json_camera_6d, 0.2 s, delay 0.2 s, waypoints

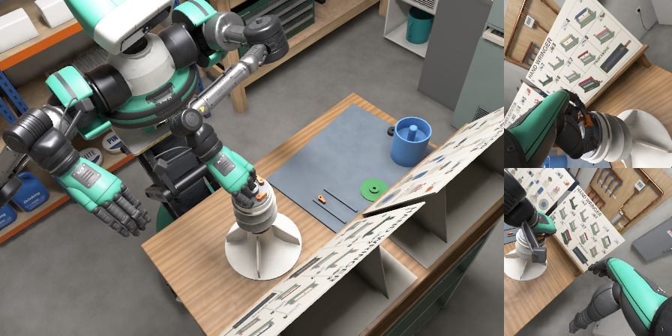R -255 80 853, 12 60 79, 85 34 -39, 96, tips 15 -12 123, 21 106 124, 4 106 125, -13 107 122, -28 104 102. L -20 69 1001, 33 49 81, -61 -54 58, 12, tips 16 -28 106, 17 -65 108, 6 -45 63, -10 -43 56, -22 -42 50. Base. Camera 1964, -12 -60 -79
{"right": {"position": [-0.255, 0.080, 0.853], "rotation": [0.505, -0.721, 0.474, 0.855, 0.343, -0.389], "gripper": 0.096, "thumb": [0.015, -0.012, 0.123], "index": [0.021, 0.106, 0.124], "middle": [0.004, 0.106, 0.125], "ring": [-0.013, 0.107, 0.122], "little": [-0.028, 0.104, 0.102]}, "left": {"position": [-0.020, 0.069, 1.001], "rotation": [-0.717, 0.686, -0.125, -0.614, -0.536, 0.579], "gripper": 0.012, "thumb": [0.016, -0.028, 0.106], "index": [0.017, -0.065, 0.108], "middle": [0.006, -0.045, 0.063], "ring": [-0.010, -0.043, 0.056], "little": [-0.022, -0.042, 0.050]}, "base": [0.000, 0.000, 0.000]}

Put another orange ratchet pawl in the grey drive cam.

{"right": {"position": [-0.254, 0.080, 0.852], "rotation": [0.513, -0.718, 0.471, 0.850, 0.349, -0.393], "gripper": 0.096, "thumb": [0.015, -0.012, 0.123], "index": [0.021, 0.106, 0.124], "middle": [0.004, 0.106, 0.125], "ring": [-0.013, 0.107, 0.122], "little": [-0.028, 0.104, 0.102]}, "left": {"position": [-0.022, 0.070, 1.003], "rotation": [-0.716, 0.687, -0.124, -0.614, -0.536, 0.579], "gripper": 0.000, "thumb": [0.017, -0.033, 0.104], "index": [0.019, -0.056, 0.105], "middle": [0.007, -0.044, 0.064], "ring": [-0.010, -0.044, 0.055], "little": [-0.021, -0.041, 0.051]}, "base": [0.000, 0.000, 0.000]}
